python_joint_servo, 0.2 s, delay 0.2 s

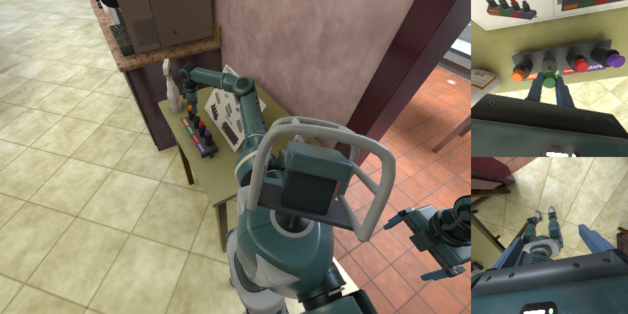R joints 133 43 -85 118 -45 103 -98, 279 -139 360, -1 0 -100, 0 -100 0, 110. L joints 142 70 58 57 67 84 38, -85 764 166, 0 0 -100, -19 -98 0, 25. Torso joints 493. Base. Camera -165 -163 907, 20 59 -78, 95 -30 1
right.servo_j([2.319, 0.742, -1.490, 2.053, -0.780, 1.797, -1.711])
right.gripper.move(0.110)
left.servo_j([2.473, 1.225, 1.010, 1.000, 1.174, 1.468, 0.667])
left.gripper.move(0.025)
torso.move(0.493)
base.move(0.000, 0.000, 0.000)

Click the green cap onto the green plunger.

right.servo_j([2.319, 0.741, -1.490, 2.053, -0.780, 1.797, -1.710])
left.servo_j([2.465, 1.231, 1.039, 1.000, 1.167, 1.446, 0.671])
left.gripper.move(0.019)
